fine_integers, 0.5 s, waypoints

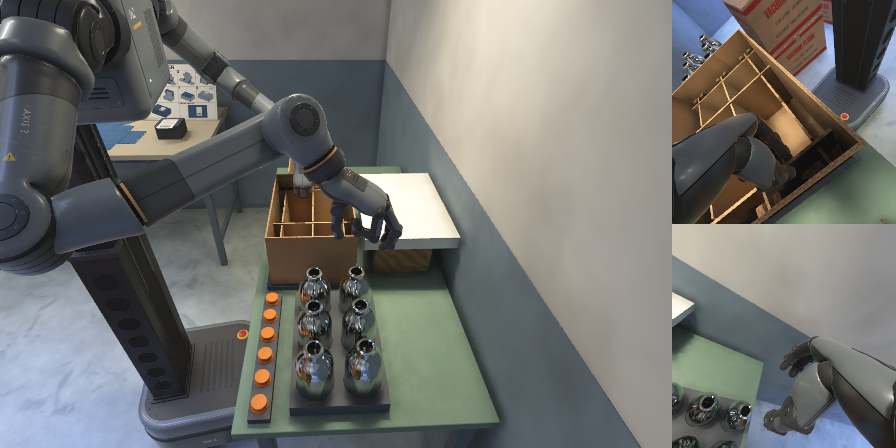R 477 -403 446, 0 0 -100, 90 -44 0, 62, tips 17 8 123, 27 86 125, 6 86 124, -13 40 67. L 441 220 146, 6 33 -94, 19 92 34, 0, tips 17 -36 124, 24 -52 124, 6 -51 123, -14 -42 57. Base. Camera 332 -850 832, 17 77 -61, 98 -21 1
47715,-40349,44621,26605,16684,-103,6165,1698,780,12316,2714,8605,12473,560,8585,12445,-1312,4036,6654,44117,22034,14580,3143,30504,5279,0,1704,-3605,12393,2388,-5152,12418,560,-5130,12330,-1350,-4233,5691,0,0,0

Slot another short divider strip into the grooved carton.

47785,-40343,44597,26609,16686,-113,6162,1709,773,12313,2705,8611,12469,560,8589,12423,-1314,4036,6664,44142,22020,14356,3150,30498,5326,0,1694,-3474,12402,2388,-5247,12417,560,-5216,12336,-1327,-4153,5736,-15,2,-2
